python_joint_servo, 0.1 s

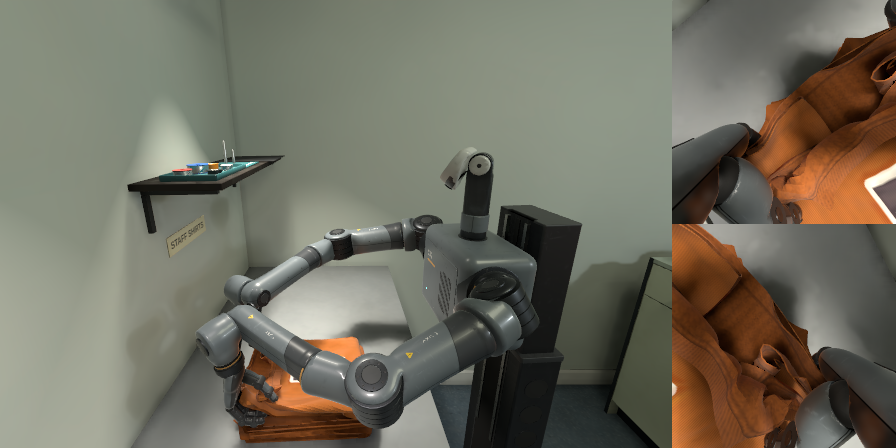R joints 79 27 -74 63 88 -102 45, 574 -77 102, -77 -21 -60, 63 -6 -78, 23, tips 17 26 124, 25 67 125, 6 65 125, -14 67 122. L joints 64 35 -55 71 81 -104 43, 575 135 98, -79 1 -62, -62 1 79, 24, tips 17 -28 123, 25 -68 124, 6 -70 124, -15 -69 121. Torso joints 630. Base. Camera 429 732 722, -4 -95 -29, -100 5 -2
right.servo_j([1.371, 0.469, -1.295, 1.105, 1.529, -1.772, 0.789])
right.gripper.move(0.023)
right.move_thumb(0.017, 0.026, 0.124)
right.move_index(0.025, 0.067, 0.125)
right.move_middle(0.006, 0.065, 0.125)
right.move_ring(-0.014, 0.067, 0.122)
left.servo_j([1.123, 0.619, -0.954, 1.232, 1.406, -1.818, 0.758])
left.gripper.move(0.024)
left.move_thumb(0.017, -0.028, 0.123)
left.move_index(0.025, -0.068, 0.124)
left.move_middle(0.006, -0.070, 0.124)
left.move_ring(-0.015, -0.069, 0.121)
torso.move(0.630)
base.move(0.000, 0.000, 0.000)

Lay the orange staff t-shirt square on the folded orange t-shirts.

right.servo_j([1.375, 0.466, -1.293, 1.099, 1.530, -1.775, 0.787])
right.gripper.move(0.042)
right.move_thumb(0.017, 0.017, 0.124)
right.move_index(0.026, 0.076, 0.124)
right.move_middle(0.006, 0.076, 0.124)
right.move_ring(-0.015, 0.074, 0.121)
left.servo_j([1.128, 0.616, -0.953, 1.227, 1.407, -1.821, 0.756])
left.gripper.move(0.043)
left.move_thumb(0.017, -0.017, 0.123)
left.move_index(0.026, -0.076, 0.124)
left.move_middle(0.006, -0.075, 0.124)
left.move_ring(-0.016, -0.075, 0.121)
